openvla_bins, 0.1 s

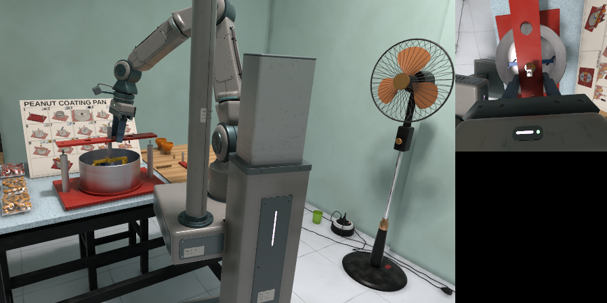R -380 -50 1119, -23 96 17, -58 -27 77, 48. Base. Camera 489, 7 -95 -29

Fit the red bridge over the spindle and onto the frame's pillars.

128 130 129 128 128 128 87 128 128 128
